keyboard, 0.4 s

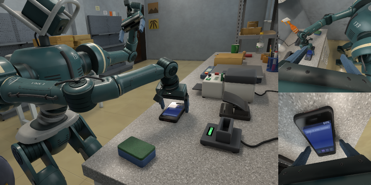R 128 326 700, 19 91 36, -88 0 47, 94. L -42 26 897, -13 61 -78, -84 35 42, 110. Camera 345, -2 33 94, 100 7 0

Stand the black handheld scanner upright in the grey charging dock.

R> d1 f2
